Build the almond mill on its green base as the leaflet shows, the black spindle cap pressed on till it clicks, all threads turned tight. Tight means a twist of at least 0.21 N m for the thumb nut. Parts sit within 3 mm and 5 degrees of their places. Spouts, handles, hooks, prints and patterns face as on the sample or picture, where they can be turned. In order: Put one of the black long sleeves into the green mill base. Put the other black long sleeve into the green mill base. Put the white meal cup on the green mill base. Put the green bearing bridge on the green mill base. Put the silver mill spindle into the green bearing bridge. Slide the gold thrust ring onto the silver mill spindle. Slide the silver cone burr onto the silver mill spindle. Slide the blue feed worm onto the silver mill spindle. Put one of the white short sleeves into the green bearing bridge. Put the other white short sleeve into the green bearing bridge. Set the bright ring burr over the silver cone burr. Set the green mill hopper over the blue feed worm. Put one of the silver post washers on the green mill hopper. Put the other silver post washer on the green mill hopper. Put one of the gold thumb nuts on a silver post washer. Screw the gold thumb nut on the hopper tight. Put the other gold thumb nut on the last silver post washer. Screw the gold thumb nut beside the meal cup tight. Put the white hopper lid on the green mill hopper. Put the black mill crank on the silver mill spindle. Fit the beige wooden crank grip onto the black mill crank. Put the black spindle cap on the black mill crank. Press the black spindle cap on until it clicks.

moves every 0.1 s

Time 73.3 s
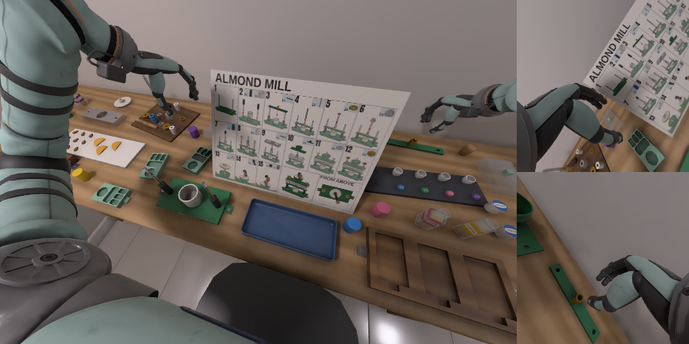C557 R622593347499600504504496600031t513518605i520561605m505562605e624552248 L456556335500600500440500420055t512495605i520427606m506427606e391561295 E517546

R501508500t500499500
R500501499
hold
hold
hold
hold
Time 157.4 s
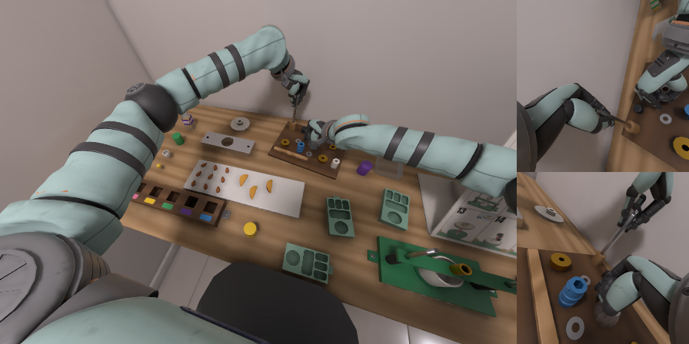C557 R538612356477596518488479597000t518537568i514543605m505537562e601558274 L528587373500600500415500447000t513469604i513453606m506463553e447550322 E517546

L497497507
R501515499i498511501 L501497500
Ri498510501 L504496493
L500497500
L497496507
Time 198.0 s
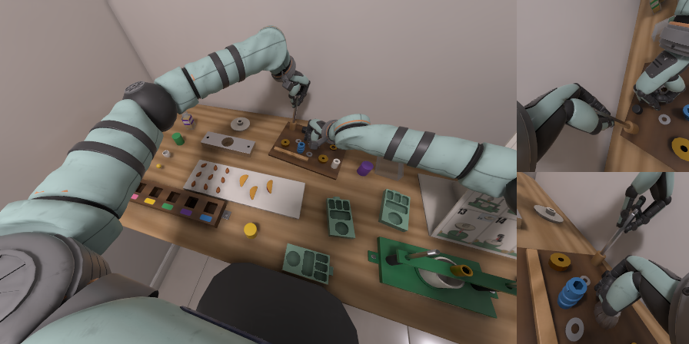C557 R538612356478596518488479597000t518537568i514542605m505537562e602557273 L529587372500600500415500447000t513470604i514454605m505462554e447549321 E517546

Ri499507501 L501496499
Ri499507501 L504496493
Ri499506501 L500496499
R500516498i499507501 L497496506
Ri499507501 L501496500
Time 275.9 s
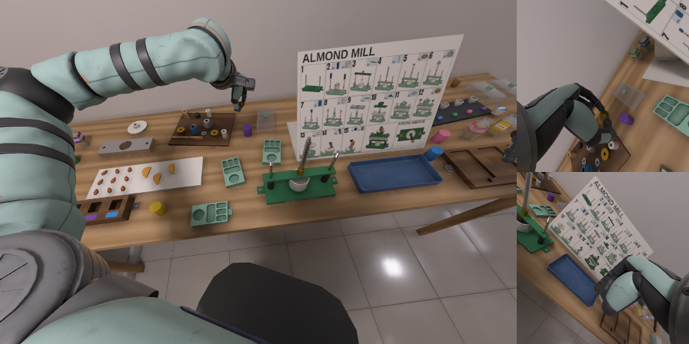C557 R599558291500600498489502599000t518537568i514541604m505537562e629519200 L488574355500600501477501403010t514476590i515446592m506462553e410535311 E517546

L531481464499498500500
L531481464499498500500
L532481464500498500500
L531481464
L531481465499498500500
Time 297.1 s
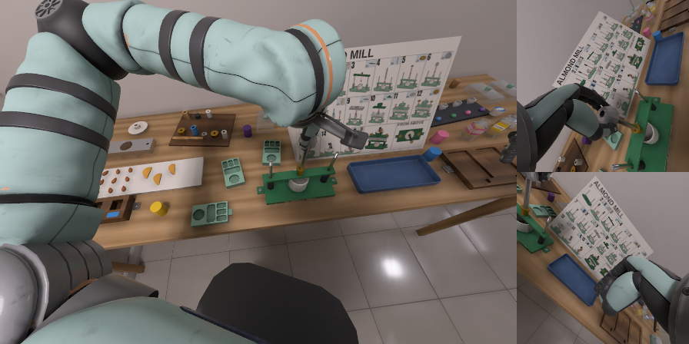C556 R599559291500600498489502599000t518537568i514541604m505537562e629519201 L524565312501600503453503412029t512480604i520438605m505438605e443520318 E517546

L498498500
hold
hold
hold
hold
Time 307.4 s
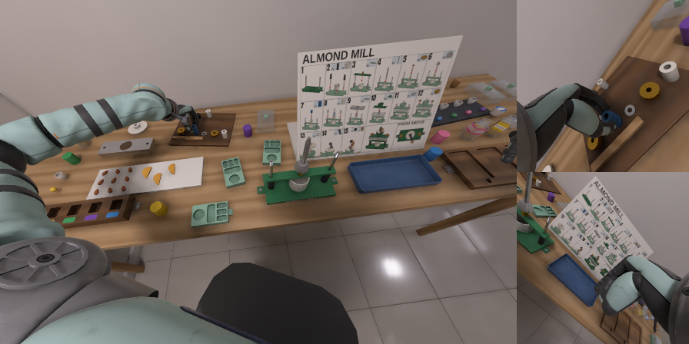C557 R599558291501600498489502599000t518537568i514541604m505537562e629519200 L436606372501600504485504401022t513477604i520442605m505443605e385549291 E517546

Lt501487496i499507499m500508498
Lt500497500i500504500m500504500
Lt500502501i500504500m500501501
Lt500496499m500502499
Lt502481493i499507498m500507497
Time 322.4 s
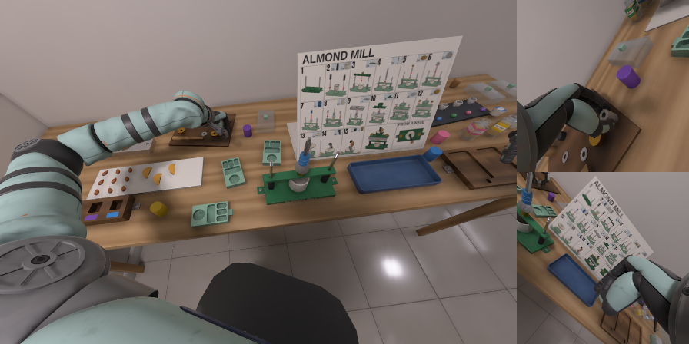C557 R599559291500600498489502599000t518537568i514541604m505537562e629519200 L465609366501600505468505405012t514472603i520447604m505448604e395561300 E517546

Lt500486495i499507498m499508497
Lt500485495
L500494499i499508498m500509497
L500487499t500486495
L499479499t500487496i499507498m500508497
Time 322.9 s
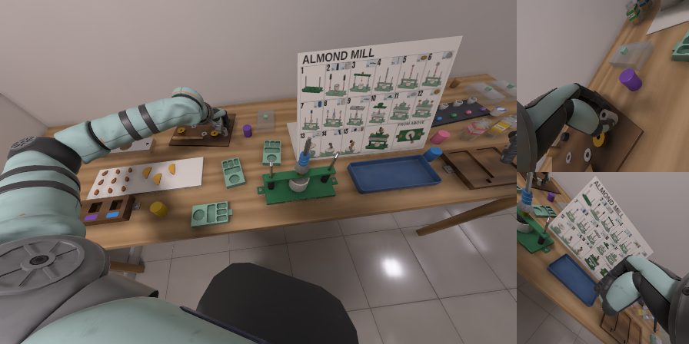C557 R599559291500600498489502599000t518537568i514541604m505537562e629519200 L465606366501600505468505405011t513472604i520448605m505448605e395560300 E517546

L499470500t500488496i499506498
L500461500t500490497i499505499m500507497
L500453499t500491497i499504499m500506497
L500449498t500492498m500505498
L500447499t500492498i499503499
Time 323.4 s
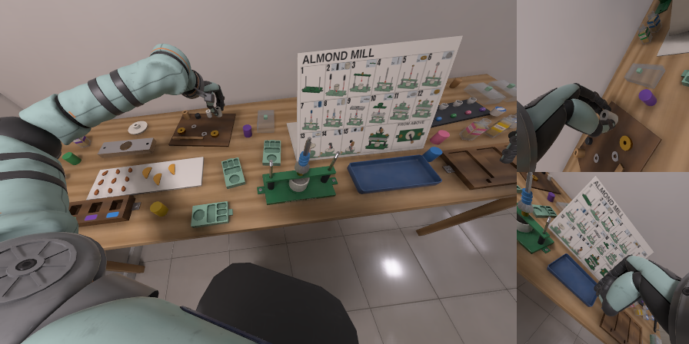C557 R599559291500600498489502599000t518537568i514541604m505537562e629519200 L465582366501600505468505405012t513473604i520448605m505449605e395549301 E517546

L504449496t500493498
L512452491m500504498
L523462485i500502499
L534476478t500493498
L540488474t500492498i500503499
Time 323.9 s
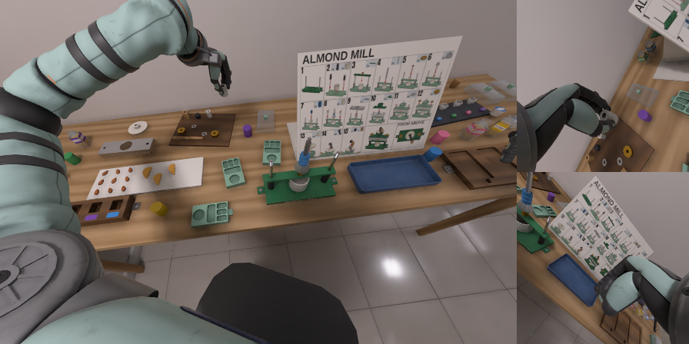C557 R599559291501600498489502599000t518537568i514541604m505537562e629519200 L477563359501600505468505405013t513473604i520448605m505448605e401540306 E517546

L542495472t500489497i499505499m500506498
L542498472t500487495i499506498m500507497
L543498472t500486495m500508497
L543498472t500487496
L542499472t500488496
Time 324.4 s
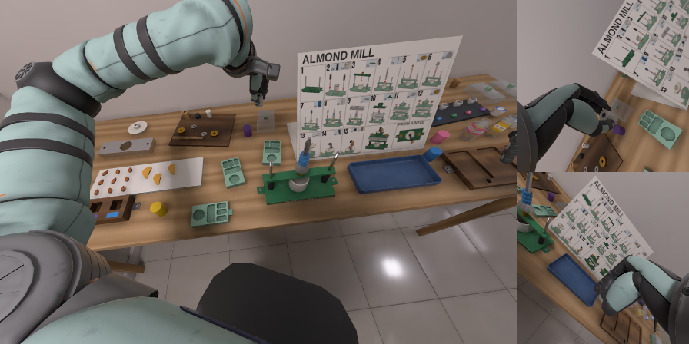C557 R599559291501600498489502599000t518537568i514541604m505537562e629519200 L501562343501600505468505405012t512473604i520448604m505448605e418536316 E517546

L542499471
L542498472
L542498472e544494508
L542498472
L542498472
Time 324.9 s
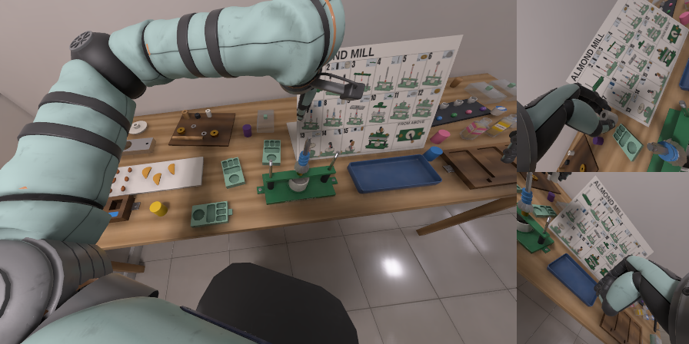C557 R599558291500600498489502599000t518537568i514541604m505537562e629519200 L526562328500600505468505405012t512473604i520448604m505449605e442530320 E517546

L541498472
L539502473t501489496i499504499m500507497
L535508476
L525513483e528512497
L511517491e514517500
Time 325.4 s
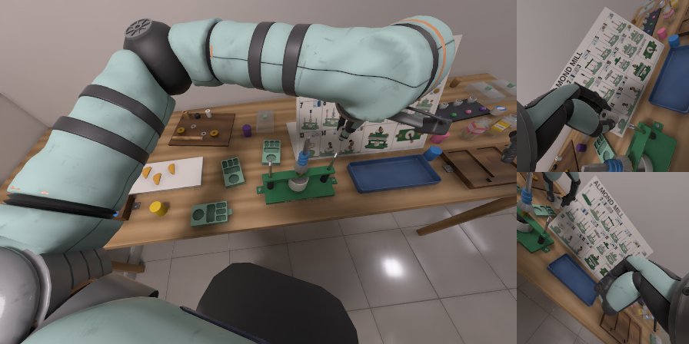C557 R599559291500600498489502599000t518537568i514541604m505537562e628519200 L544567316500600504468504405012t513473604i520448605m506449605e465527318 E517546

L502513497t500487496i499506498m499508496e505512501
L499505498e501506501
hold
hold
Lt501485495
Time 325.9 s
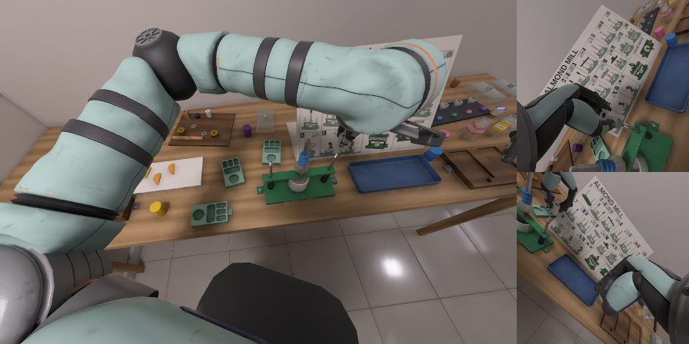C557 R599558291500600498489502599000t518537568i514541604m505537562e629519200 L545570316501600504468505405012t513473604i520448604m505449605e466530318 E517546

hold
hold
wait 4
Lt500487496
L498498500
hold
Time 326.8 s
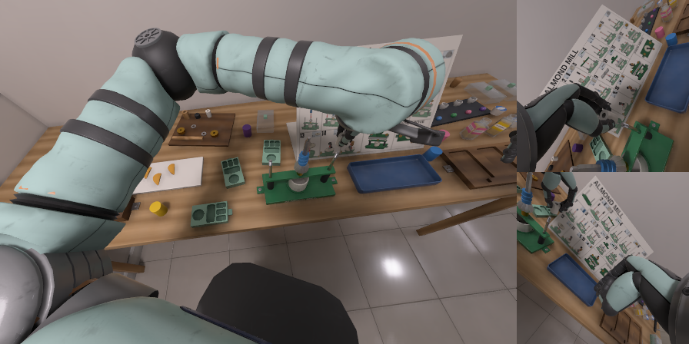C557 R599558291500600498489502599000t518537568i514541604m505537562e629519200 L544570316501600504468504405012t512473604i520448604m505449605e466530318 E517546

L498499499
hold
Lt500488496i499505499
Lm500507497
L499500498
L499502497t500489496
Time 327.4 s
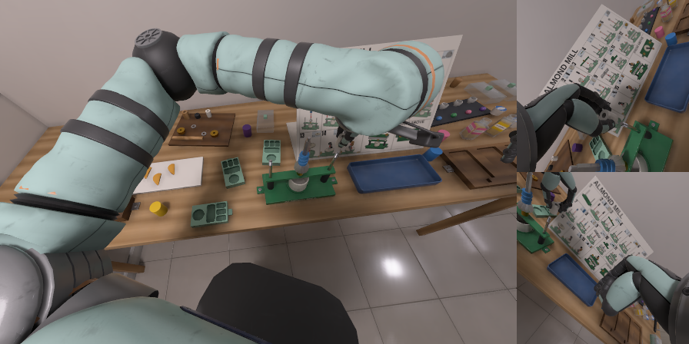C557 R599558291500600498489502599000t518537568i514541604m505537562e629519200 L544570316501600504468505405012t512473604i520448605m505449605e466530318 E517546

L499503497t500489497i499504499
L498504497t500490497m500506498
L498504497
L499503497t500490497
L499503497t500491497
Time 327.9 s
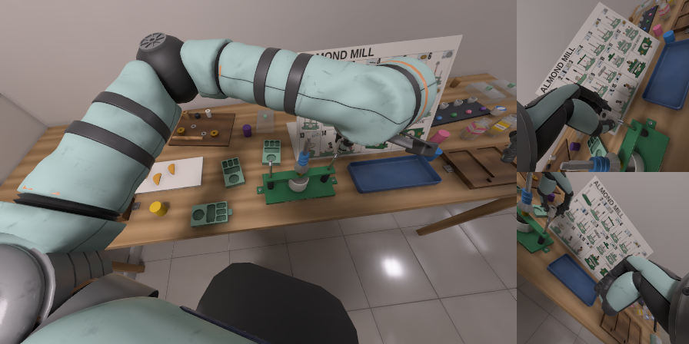C557 R599558291500600498489502599000t518537568i514541604m505537562e629519200 L544573314501600504468504405012t512473604i520448605m505449605e466531318 E517546

L499504497i499503499
L499504498t500492498m500505498
L499504499
L499504499
L498505499t500490497
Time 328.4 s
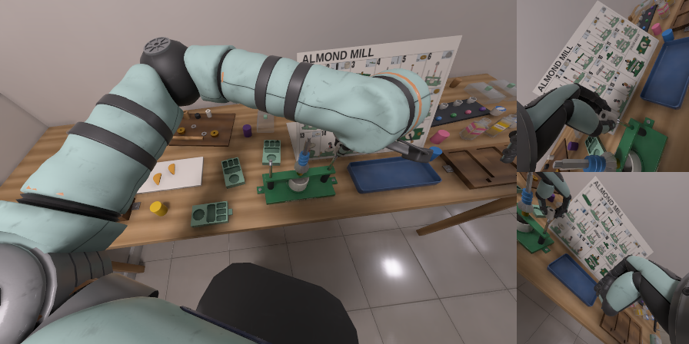C557 R599558291500600498489502599000t518537568i514541604m505537562e629519201 L545575314501600505468505405012t512474604i519448605m505449605e467532318 E517546

L499498500t500489497i500503499m500506498
hold
hold
Lt500490497i499504499
L498498498
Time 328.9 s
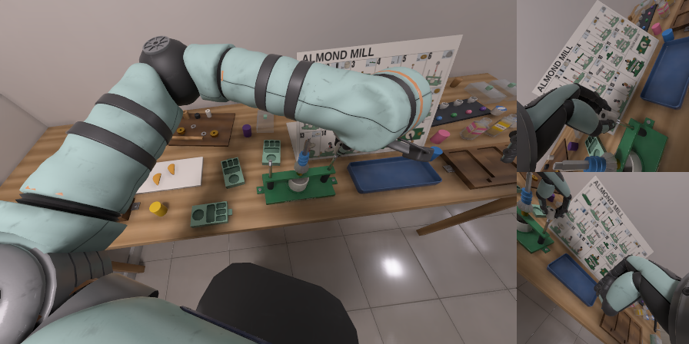C557 R599558291500600498489502599000t518537568i514541604m505537562e629519200 L545575314501600504468504405012t512473604i520448605m505448605e467532318 E517546

hold
Lt500492498
L499496499i499503499m501506497
L498495499t500493498
L498497500m500505498
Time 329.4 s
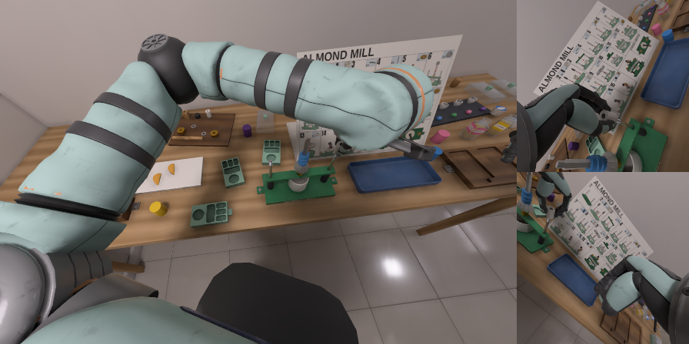C557 R599558291500600498489502599000t518537568i514541604m505537562e629519200 L544574314501600504468504405013t512474604i519448605m506449605e467531318 E517546

L498500500t500493498i500502499
L498502500m500504498
L499503500m500505498
L499504499t500491497i499503499
L498503499t501490497i499504499m500506497
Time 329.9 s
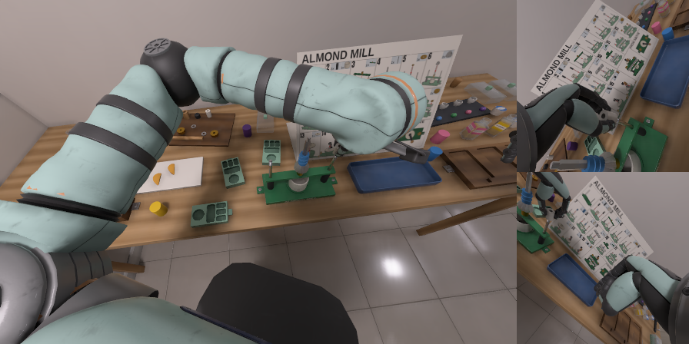C557 R599558291500600498489502599000t518537568i514541604m505537562e629519200 L544576314501600504468504405013t512473604i520448605m505448605e467533318 E517546

Lt501489497
L499499499i499505499m500507497
Lt501488497
hold
L499501499t501490497i499504499
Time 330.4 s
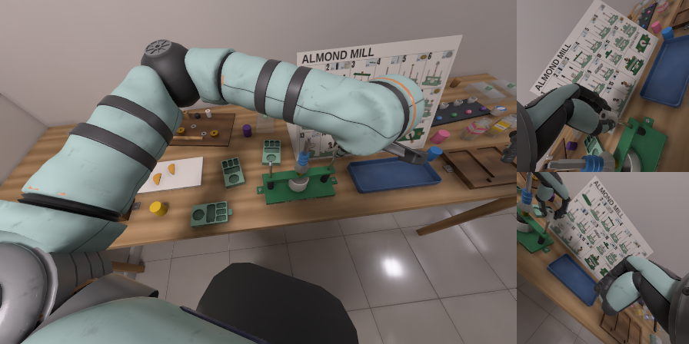C557 R599558291500600498489502599000t518537568i514541604m505537562e629519200 L544577314501600504468505405012t512473604i520448605m506448605e467533318 E517546

L499508499t500492497i500503499m500506497
L498516499t500494498m500505498
L498523499t500495498i500503499
L498525499t500494498i499504499m499506497
L499521499t500491498i499505499m499507497
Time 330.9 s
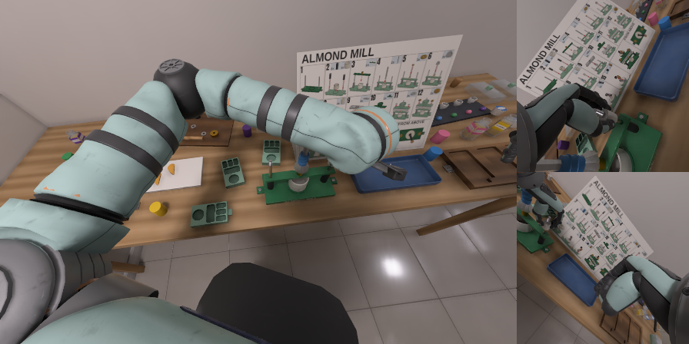C557 R599558291500600498489502599000t518537568i514541604m505537562e629519200 L544588314501600504468504405013t512473604i520447605m505448605e467540319 E517546

L499515499t501489497i498506498m499508497
L498510499t501488496m500508496e499514500
L498506499t501492498i499504499m500505498
Lt500498500i500501500m500501500
Lt499501500i501500500m500499500
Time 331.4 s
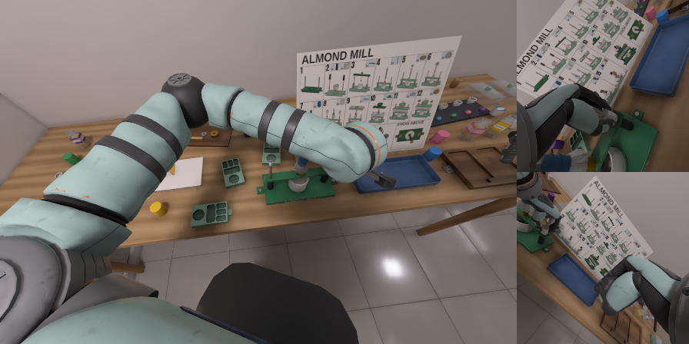C557 R599559291500600498489502599000t518537568i514541604m505537562e629519200 L544593314501600504468504405013t513473604i520447605m505448605e467545319 E517546

L499499499t499502500i500499500m500498500
Lt500503500i500498500m500498500
Lt500503500i500497500m500498500
Lt500507500i500493500m500493500
Li500494500
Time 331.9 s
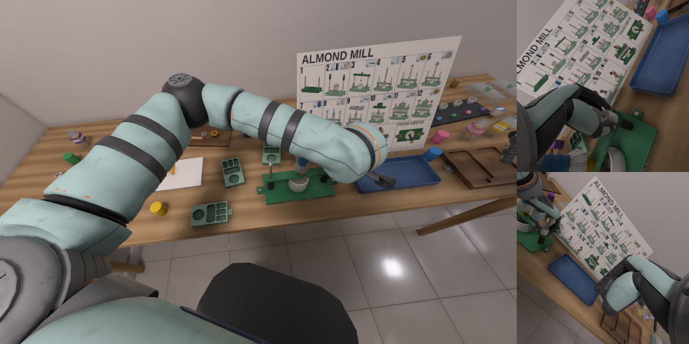C557 R599559291500600498489502599000t518537568i514541604m505537562e629519200 L544593314501600504468504405024t512478604i520442605m505442605e467545319 E517546

Lt500505500
hold
hold
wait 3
L498488499
L498476499
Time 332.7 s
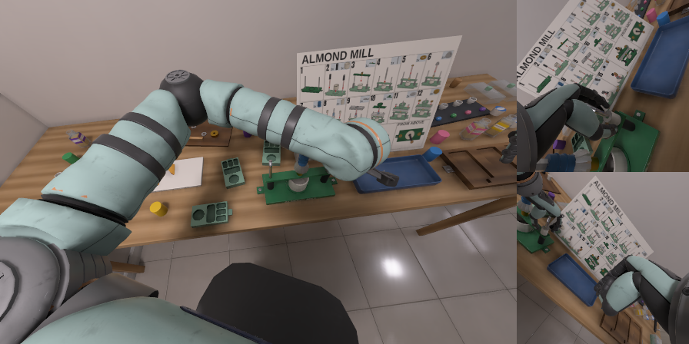C557 R599559291500600498489502599000t518537568i514541604m505537562e629519200 L544590314501600505468505405030t512482604i520439605m505439605e467544319 E517546

L499464499
L499456499
L496450502
L491449506t500502500i500499500m500498500
L480458515e477482502
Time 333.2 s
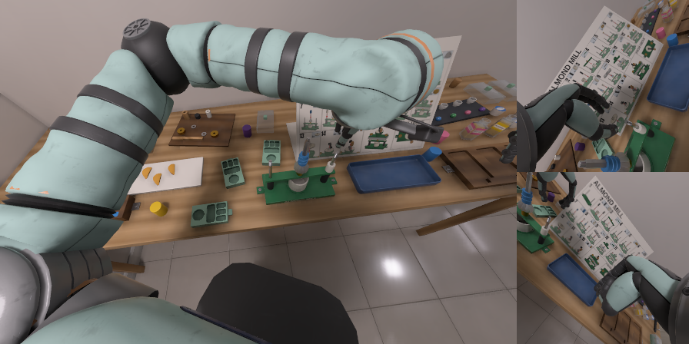C556 R599559291500600498489502599000t518537568i514541604m505537562e629519200 L542565317501600505468505405031t512482604i520438606m505438605e464527318 E517546

L469470524500499500500e467495505
L462484530e461505506
L459493533500498500500e457510505
L458499533e458515503
L458499533500499500500e459516500
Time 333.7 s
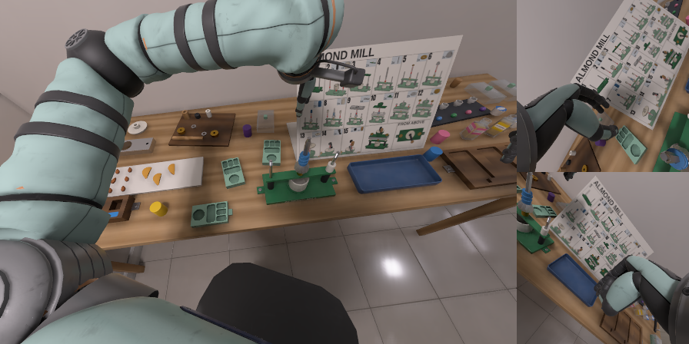C557 R599558291500600498489502599000t518537568i514541604m505537562e629519200 L521560334502600504470504405033t512483604i520438606m505437605e442529320 E517546

L458499533500498500500e460514497
L458499533e463514495
L458499533e466514493
L458499534500498500500e469512492
L458499534
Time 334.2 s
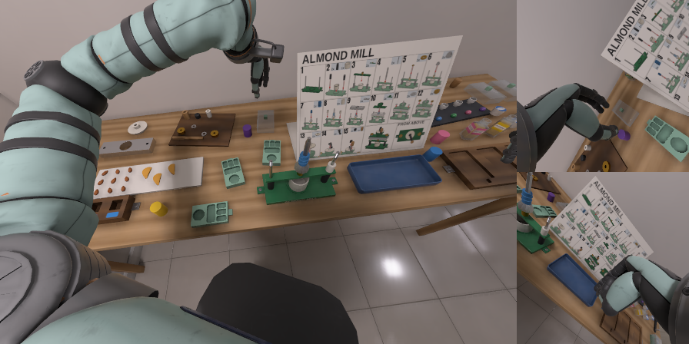C557 R599558291500600498489502599000t518537568i514541604m505537562e629519200 L498560353502600503473504404033t512483604i520438606m505437605e421536317 E517546

L458499533500498500500
L459498533
L459499533501499501500
L458499533501498501500
L458499533
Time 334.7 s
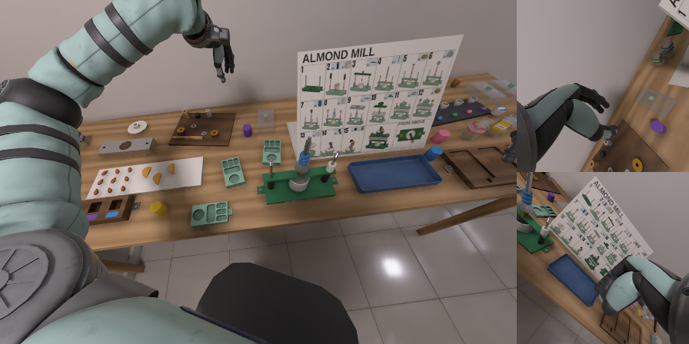C557 R599558291500600498489502599000t518537568i514541604m505537562e629519200 L475560373501600504475504403033t512483604i520438606m505437605e408539311 E517546

L459499533500499500500
L459499533500498500500
L459499533501498500500
L460503532
L464515528501499500500
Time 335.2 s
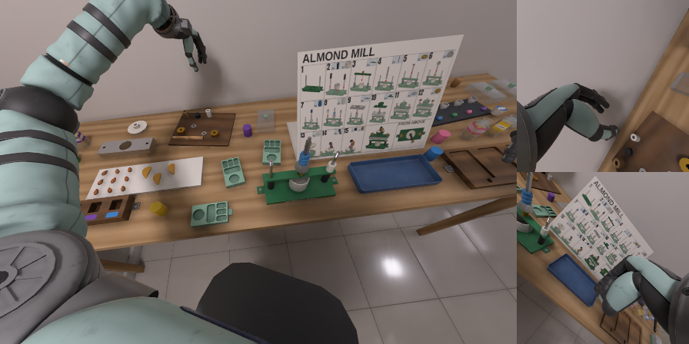C557 R599558291500600498489502599000t518537568i514541604m505537562e629519200 L452561391502600503477504403033t512483604i520438606m505437605e406542309 E517546

L471527524
L482540515501499501500
L493548505
L498549500
L500545499
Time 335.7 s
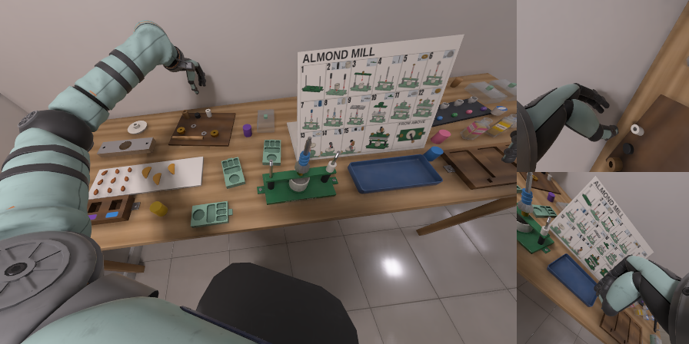C557 R599558291500600498489502599000t518537568i514541604m505537562e629519200 L445586397501600504479504402033t512483604i520438606m505437605e404552308 E517546

L501535498
L501523498
L500511498
hold
hold
L500498499
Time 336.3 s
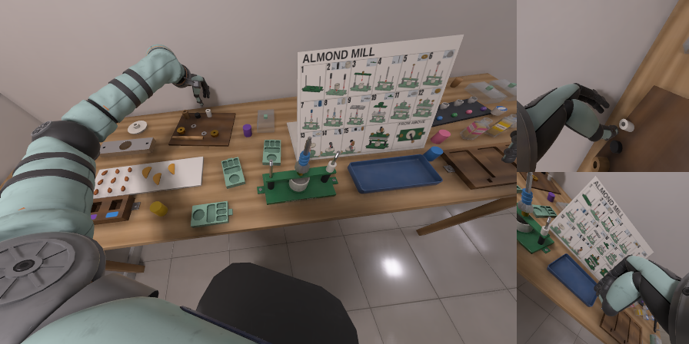C557 R599558291500600498489502599000t518537568i514541604m505537562e629519200 L445595397501600504479504402033t512483604i520438606m505437605e404557307 E517546

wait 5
L501498499
hold
hold
hold
L500508498
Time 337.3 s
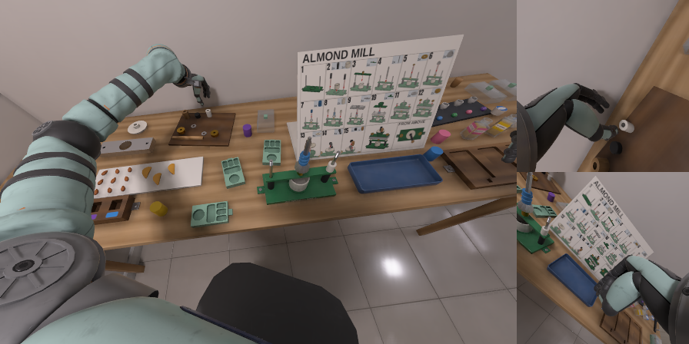C557 R599558291500600498489502599000t518537568i514541604m505537562e629519200 L445595397501600504479504402033t512483604i520438606m505437605e404557308 E517546

L500518497500499499500
L500523498
L500524499t500497500i500504500m500503500
L500518499t500495500i500505500m500505500
L500512499
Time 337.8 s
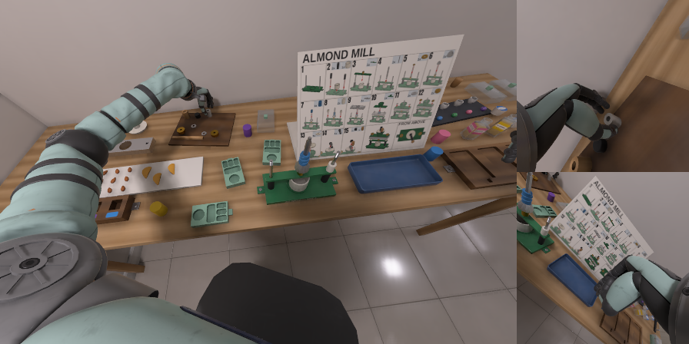C557 R599558291500600498489502599000t518537568i514541604m505537562e629519200 L446607397502600504479504402029t512481604i520441606m505439605e405563307 E517546

Lt501496500m500502500
Lt501488497i499506498m500505498
L500498498t500499500i499502500m500501500
Lt501493498i499505499m500505499
Lt501486495i499509498m500509497
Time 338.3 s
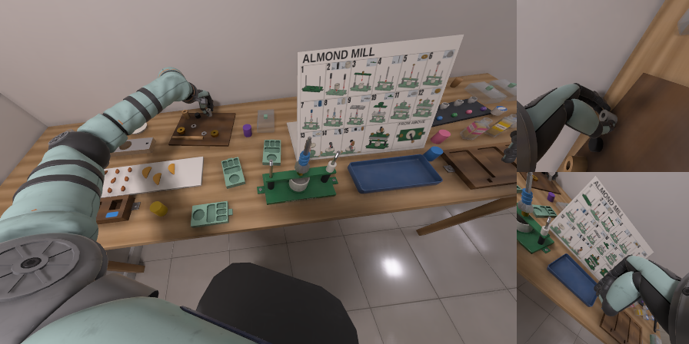C557 R599558291500600498489502599000t518537568i514541604m505537562e629519200 L446609397502600504479504402017t513474603i520446605m505444605e405564307 E517546

Lt503474488i498515495m500515494
Lt503476489
Lt503476489i498513495m499513494
Lm499514494
hold
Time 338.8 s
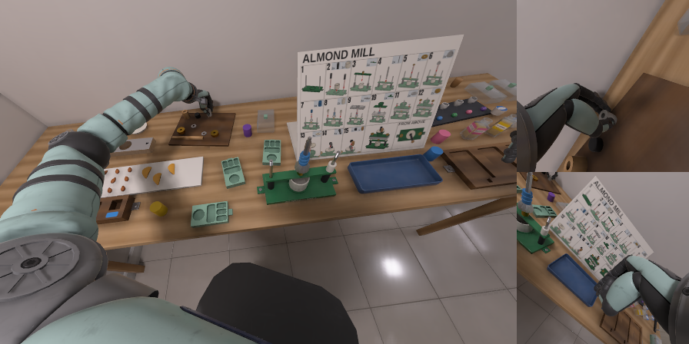C557 R599558291500600498489502599000t518537568i514541604m505537562e629519200 L446609397502600504479504402010t514471602i519449604m505447604e405564307 E517546

Lt502478490m499512495
Lt502479491i499511496
L499494499t501481493i499509497m499510496
L500487499t501483493m500509496
L500479499t501484494i499508498m500509497
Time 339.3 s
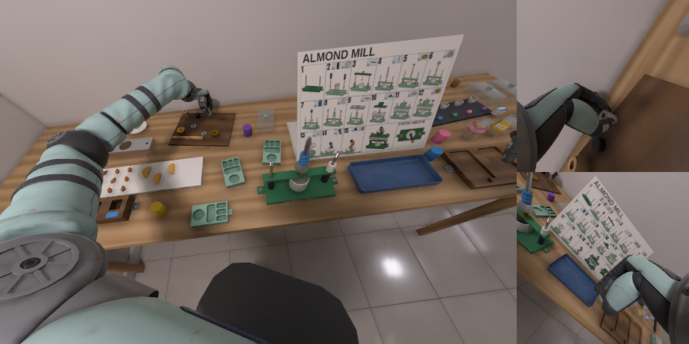C557 R599558291500600498489502599000t518537568i514541604m505537562e629519200 L446606397502600504479504402010t514471603i520449604m505447604e405563307 E517546

L500471499t500485495i499507498m500508497
L502463496t500487495
L506457490500499500500t500488496i499506498m500507497
L513462480500498500500t500489496i499505498
L521474469500498500500t500490496m499506497
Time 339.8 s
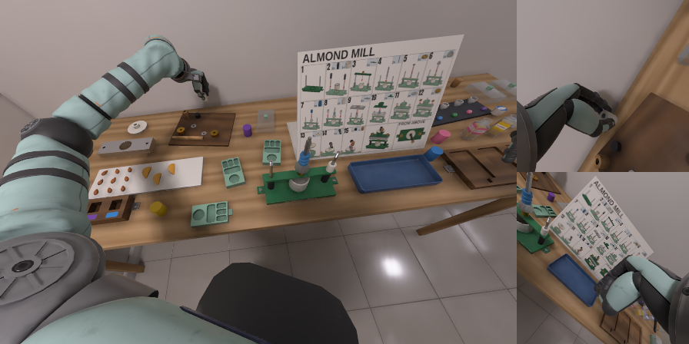C557 R599558291500600498489502599000t518537568i514541604m505537562e629519200 L449588392501600504481505402011t513472603i520449605m506446605e402554306 E517546

L526483461499497500500
L528488458499497500500t500488496m500507497
L529490458499497500500t501484494i499507497m500508497
L529490459499497500500t501482493i498508497m500509496
L528490459499497500500
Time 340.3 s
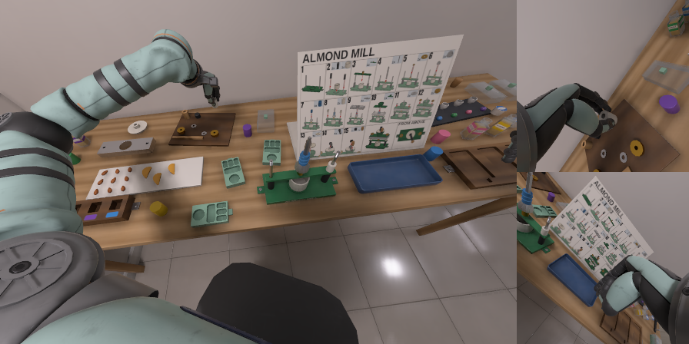C557 R599558291500600498489502599000t518537568i514541604m505537562e629519200 L464581371501600504487504401011t513471603i520450604m505447604e399549304 E517546

L529490458500497499500t502481492i498509497m499511496
L529490458499496499500
L528490458499496500500
L529490458499497500500
L529490458499497500500t501483494i499509497m500510496
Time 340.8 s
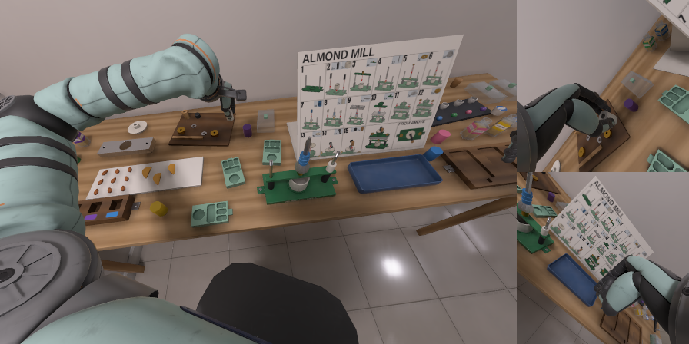C557 R599558291501600498489502599000t518537568i514541604m505537562e629519200 L480576348501600505493505400010t514471603i519449605m504447605e404544309 E517546

L529490458499497500500
L529490458499497500500t500485494i499508497m501509496
L529490458499497500500t500486495i499507498m501508497
L529489458499497500500t500487495i499506498m500507497
L527489459499497500500t500488496
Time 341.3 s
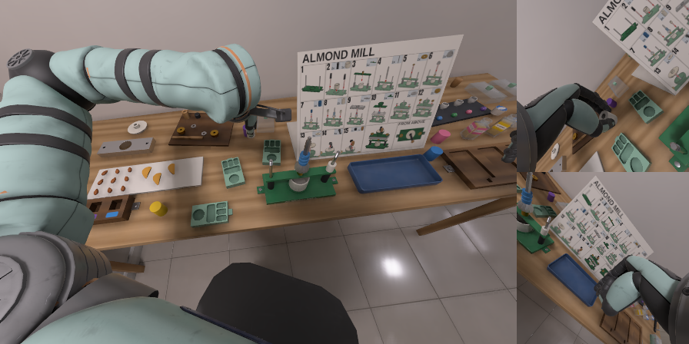C557 R599558291501600498489502599000t518537568i514541604m505537562e629519200 L496571325500600505500505400011t513472603i520449605m505447605e422530316 E517546

L526490461499497500500t500489496i499505498m500507497
L520494469500497500500e537465498
L513500480m500506498e524473495
L506502489499499499500t500487496m499507498e511486497
L501501496t500486495i499506498m499508497
